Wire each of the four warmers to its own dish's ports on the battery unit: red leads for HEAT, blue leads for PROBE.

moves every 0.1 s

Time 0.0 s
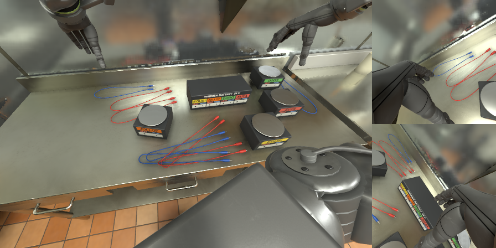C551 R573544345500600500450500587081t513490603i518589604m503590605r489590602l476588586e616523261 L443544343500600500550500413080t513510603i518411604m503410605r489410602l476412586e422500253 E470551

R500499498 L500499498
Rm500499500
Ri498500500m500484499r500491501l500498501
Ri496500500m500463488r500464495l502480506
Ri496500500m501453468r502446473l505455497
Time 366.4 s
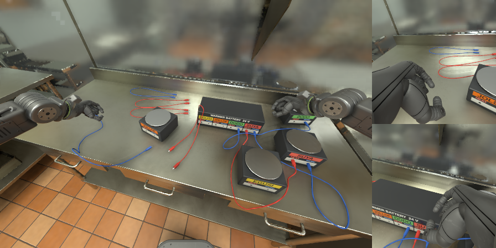C545 R592590354450584521535497594008t515524590i515554592m506536562r492534555l482533550e629554250 L417594354550585520536500407010t514477590i514445592m506464563r492466556l482467550e375554253 E500545

L489489502502503499500
hold
hold
hold
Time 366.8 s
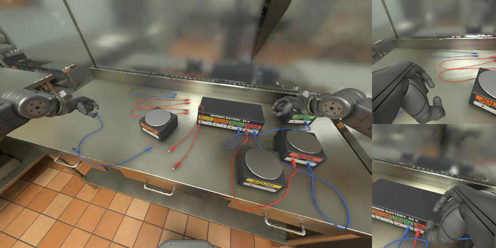C545 R592590354450584521535497594008t515524590i515554592m506536562r492534555l482533550e629554250 L413590356551584520533502405010t514477590i514445592m506464563r492466556l482467550e375554252 E500545

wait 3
L500500499
hold
hold
L507516497499498501500
L514533494499496501500
L524554491498494502500e501507508
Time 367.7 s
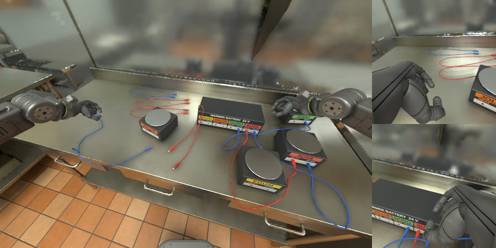C545 R592590354450584521535497594008t515524590i515554592m506536562r492534555l482533550e629554250 L415596355550584520535502406010t514477590i514445592m506464563r492466556l482467550e375555253 E500545

L531566488498492502500e504509514
L540570485497490502500
L550566482496487502500
L562550478495483502500
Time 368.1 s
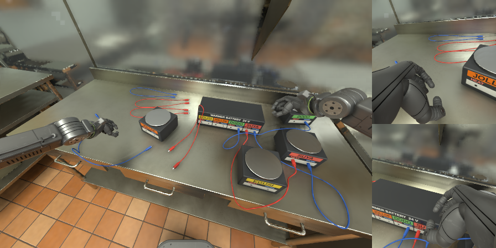C545 R592590354450584521535497594008t515524590i515554592m506536562r492534555l482533550e629554250 L427618350545586522545499411010t514477590i514444592m506464563r492466556l482467550e377558258 E500545

L571533476495481502500
L570526477496481502500
L561527480496483501500e531522549
L542530486497488501500
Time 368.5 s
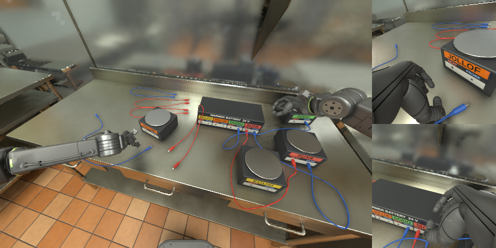C545 R592590354450584521535497594008t515524590i515554592m506536562r492534555l482533550e629554250 L448628344539589526562495422010t514477590i514445592m506464563r492466556l482467550e384565272 E500545

L523531491
L509523495
L502513497
hold
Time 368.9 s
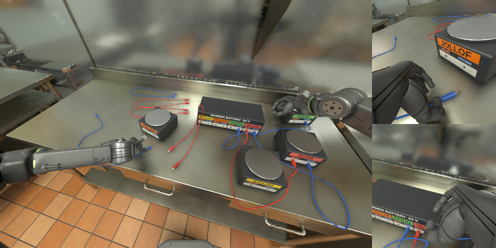C545 R592590354450584521535497594008t515524590i515554592m506536562r492534555l482533550e629554250 L452635342537589526565495424010t514477590i514445592m506464563r492466556l482467550e388569278 E500545

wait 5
L499499500
hold
hold
L499499499
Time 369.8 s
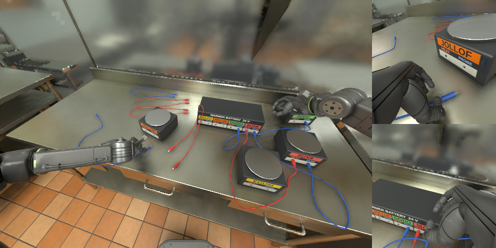C545 R592590354450584521535497594008t515524590i515554592m506536562r492534555l482533550e629554250 L452635342537589526565495424010t514477590i514445592m506464563r492466556l482467550e389570278 E500545

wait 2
L504505501
L508510502
L510517503
L508520502
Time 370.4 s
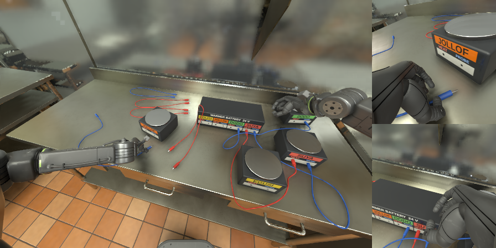C545 R592590354450584521535497594008t515524590i515554592m506536562r492534555l482533550e629554250 L453637343537589526565495424010t514477590i514445592m506464563r492466556l482467550e390571279 E500545

L505519501
L502516500
hold
L499505499
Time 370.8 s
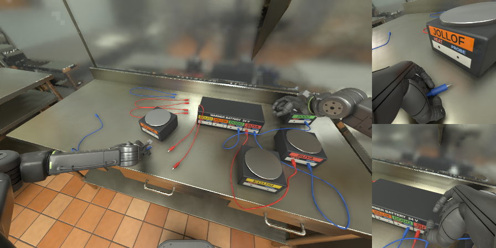C545 R592590354450584521535497594008t515524590i515554592m506536562r492534555l482533550e629554250 L455643344537589526565495424010t514477590i514445591m506464563r492466556l482467550e392574281 E500545

hold
hold
hold
L499501498t500495500i500504501
L499500498
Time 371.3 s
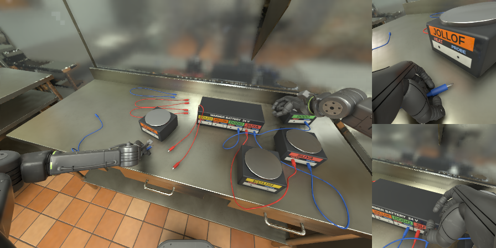C545 R592590354450584521535497594008t515524590i515554592m506536562r492534555l482533550e629554250 L455643344537589526565495424009t514476591i515446591m506464563r492466556l482467550e392575281 E500545

Li500504501
Li500505500
L500497499i501505500
L500494499t500499500i500505500e500494502
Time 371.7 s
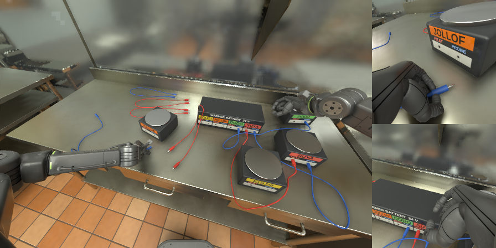C545 R592590354450584521535497594008t515524590i515554592m506536562r492534555l482533550e629554250 L455642344537589526565495424002t514472591i515452592m506464563r492466556l482467550e392574281 E500545

L500487499t500501499i500501499
L499480499t501497497i501503497m500500498r500500498l500500498
L499473499m500500497
L499470499t501498499i500501499r500500497
